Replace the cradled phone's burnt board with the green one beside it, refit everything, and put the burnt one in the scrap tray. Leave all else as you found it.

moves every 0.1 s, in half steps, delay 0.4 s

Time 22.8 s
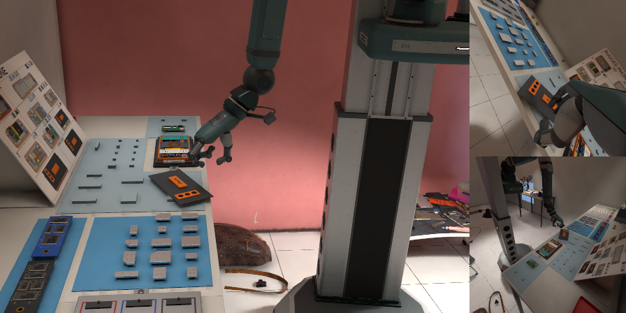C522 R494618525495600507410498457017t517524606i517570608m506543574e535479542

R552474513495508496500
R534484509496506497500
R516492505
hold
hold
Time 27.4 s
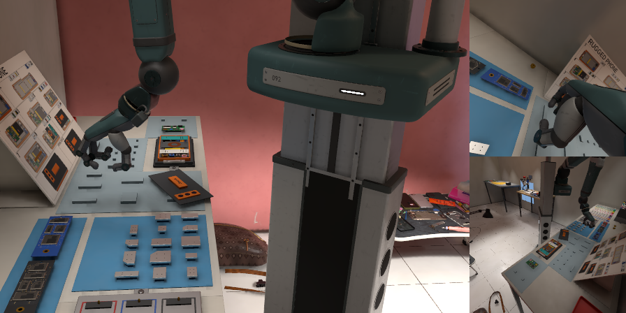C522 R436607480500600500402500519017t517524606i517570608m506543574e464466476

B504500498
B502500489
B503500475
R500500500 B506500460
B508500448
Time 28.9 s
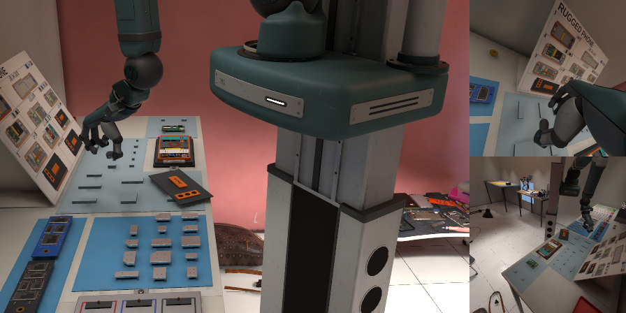C522 R433607504500600500416500554017t517524606i517570608m506543574e459466491

B504500478
R499500498 B501500491
hold
hold
hold
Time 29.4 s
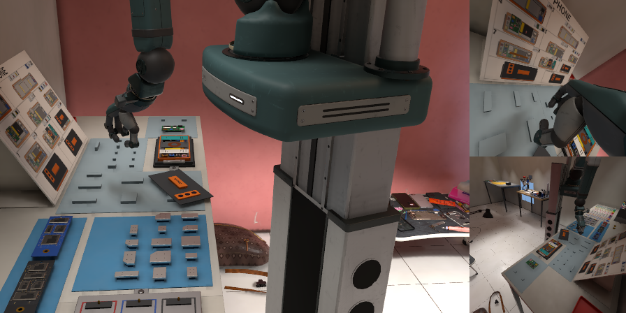C522 R440607521500600500429500570017t517524606i517570608m506543574e463466504

hold
R507502512500506500500t499493501i499508500
R515504528499512503500t499492501
R526510550497520504500
R536514564497526504500
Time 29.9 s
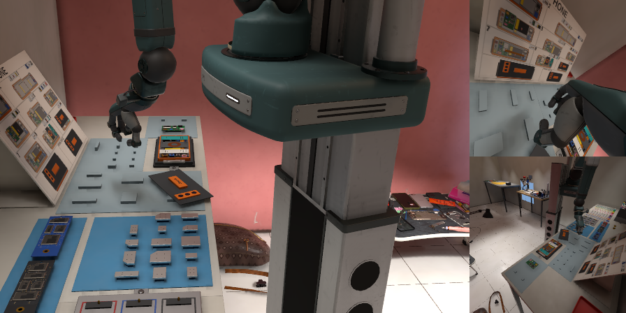C522 R440607522500600500429500571017t517524606i517570608m506543574e463466504

R544514579496532505500
R549516587497534506500
R551516593497534506500
R551516593497534506500
R553516592499532507500
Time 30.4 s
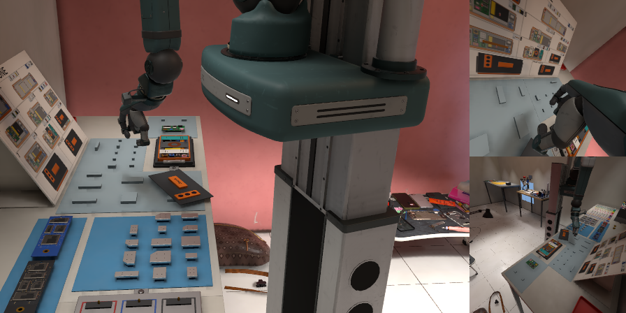C522 R446609533497600498441500581029t516517607i516578608m506543574e470469512

R552516590499530507500
R551516584498528505500
R545514576498524505500
R534510556500518504500
R524506537501512502500
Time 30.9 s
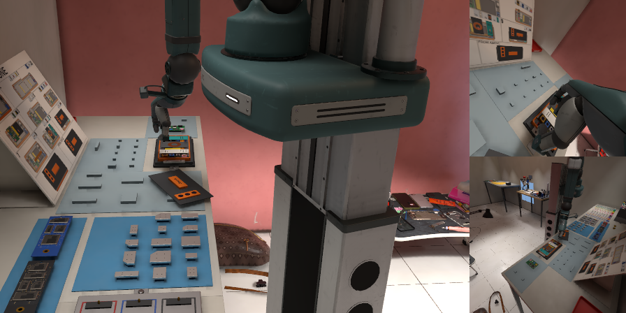C522 R458614556490599497469500595029t516517607i516578608m506543574e482475523

R514504518501506502500
hold
hold
R501498502
hold
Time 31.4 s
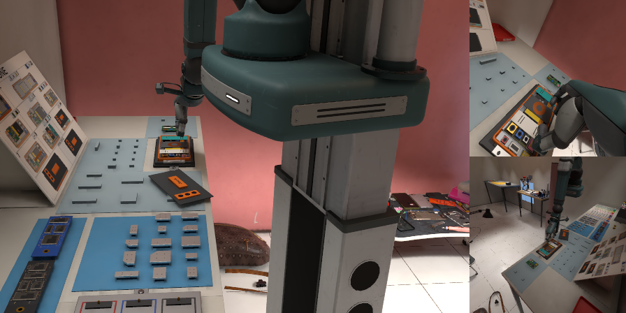C522 R466617572486599497485500599029t516517607i516578608m506543574e488479527

hold
hold
R495508507
R489518517
R480532531503500501500
R477542537504500503500
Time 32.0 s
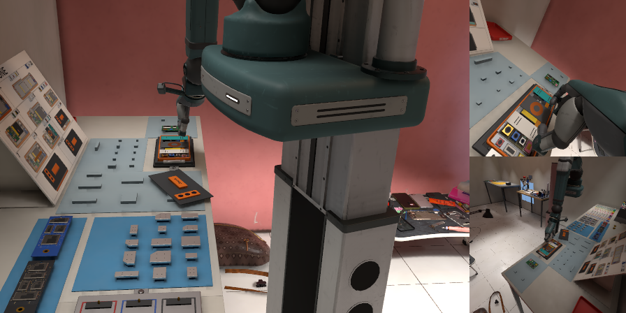C522 R466617572485599498486500599029t516517607i516578608m506543574e488479527

R480546531504500503500
R489542517
R495532507
R498518501
R500508500
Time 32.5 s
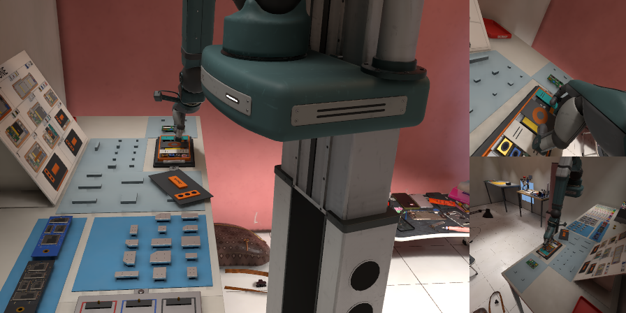C522 R462625579484599499486498599029t516517607i516578608m506543574e486489530

hold
hold
Rt501506499i501495500
hold
Ri501495500
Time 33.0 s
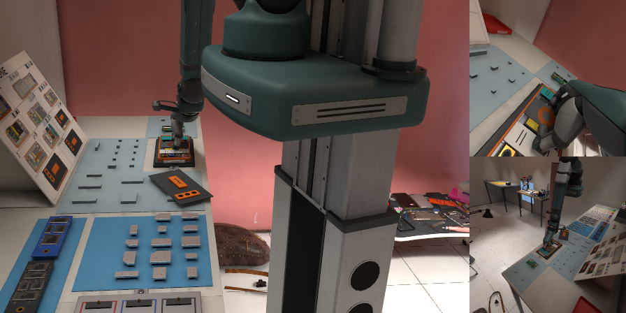C522 R461630580484599500485498599029t516517607i516578608m506543574e485494531

Rt500499500i500495500
Rt500499500i500495500
Rt500502500i500497499
Rt500507499i501496498m500500497
Rt500510498i501493497
Rm500500497
